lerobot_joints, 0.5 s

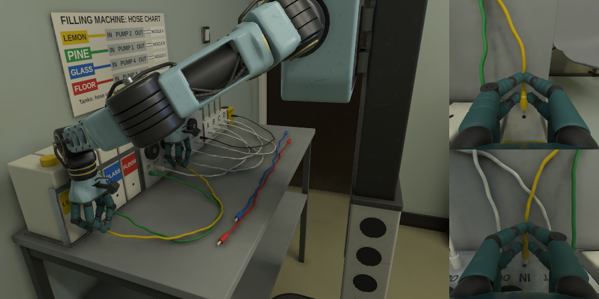R joints 61 12 -84 63 68 -79 -38, 501 -48 59, -6 0 -100, 1 100 0, 0, tips 19 -2 130, 19 7 133, -19 13 131, -19 -10 130. L joints 55 50 -76 73 74 -74 -67, 502 342 57, -5 0 -100, 0 100 0, 0, tips 19 4 131, 19 -7 131, -19 -12 131, -19 11 130. Torso joints 802. Base. Camera -61 815 501, 39 -85 -37, -92 -40 -5
{"right_j1.pos": 61.2, "right_j2.pos": 12.1, "right_j3.pos": -84.2, "right_j4.pos": 63.0, "right_j5.pos": 67.6, "right_j6.pos": -78.8, "right_j7.pos": -37.8, "right_grip.pos": 0, "right_thumb_x.pos": 19.0, "right_thumb_y.pos": -1.5, "right_thumb_z.pos": 129.8, "right_index_x.pos": 18.6, "right_index_y.pos": 6.9, "right_index_z.pos": 132.6, "right_middle_x.pos": -18.6, "right_middle_y.pos": 13.5, "right_middle_z.pos": 130.5, "right_ring_x.pos": -18.6, "right_ring_y.pos": -9.6, "right_ring_z.pos": 130.0, "left_j1.pos": 55.5, "left_j2.pos": 49.8, "left_j3.pos": -75.9, "left_j4.pos": 72.7, "left_j5.pos": 73.7, "left_j6.pos": -74.1, "left_j7.pos": -67.5, "left_grip.pos": 0, "left_thumb_x.pos": 19.2, "left_thumb_y.pos": 3.5, "left_thumb_z.pos": 131.3, "left_index_x.pos": 18.6, "left_index_y.pos": -6.5, "left_index_z.pos": 131.4, "left_middle_x.pos": -18.6, "left_middle_y.pos": -12.0, "left_middle_z.pos": 130.6, "left_ring_x.pos": -18.6, "left_ring_y.pos": 11.1, "left_ring_z.pos": 130.5, "t1.pos": 802.1, "forward.pos": 0.0, "left.pos": 0.0, "turn_left.pos": 0.0}

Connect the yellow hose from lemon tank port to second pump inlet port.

{"right_j1.pos": 61.2, "right_j2.pos": 12.4, "right_j3.pos": -84.2, "right_j4.pos": 63.3, "right_j5.pos": 67.6, "right_j6.pos": -78.8, "right_j7.pos": -37.9, "right_grip.pos": 0, "right_thumb_x.pos": 18.8, "right_thumb_y.pos": 28.7, "right_thumb_z.pos": 106.1, "right_index_x.pos": 18.6, "right_index_y.pos": -39.2, "right_index_z.pos": 87.6, "right_middle_x.pos": -18.6, "right_middle_y.pos": -30.5, "right_middle_z.pos": 94.5, "right_ring_x.pos": -18.6, "right_ring_y.pos": 32.8, "right_ring_z.pos": 92.9, "left_j1.pos": 55.6, "left_j2.pos": 49.8, "left_j3.pos": -75.9, "left_j4.pos": 72.8, "left_j5.pos": 73.7, "left_j6.pos": -74.2, "left_j7.pos": -67.3, "left_grip.pos": 0, "left_thumb_x.pos": 18.9, "left_thumb_y.pos": -29.8, "left_thumb_z.pos": 105.7, "left_index_x.pos": 18.6, "left_index_y.pos": 38.0, "left_index_z.pos": 89.0, "left_middle_x.pos": -18.6, "left_middle_y.pos": 32.0, "left_middle_z.pos": 93.5, "left_ring_x.pos": -18.6, "left_ring_y.pos": -32.5, "left_ring_z.pos": 92.8, "t1.pos": 802.1, "forward.pos": 0.2, "left.pos": 0.0, "turn_left.pos": 0.0}
